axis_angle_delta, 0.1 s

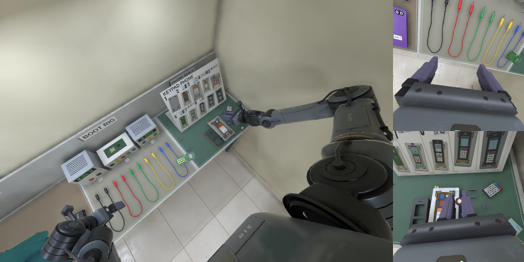R 444 -488 80, 72 12 -68, 17 -99 0, 19. L 370 269 227, 12 -10 -99, 9 -99 11, 94. Base. Head -40 66. Camera 206 -38 890, 31 -26 -91, -64 -77 0

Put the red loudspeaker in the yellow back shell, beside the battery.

right position: 0.1 2.2 -0.1; rotation: 0.00 0.00 1.00 9.0; gripper: 1.7
left position: 0.0 0.0 0.0
base: 0.0 0.0 0.0
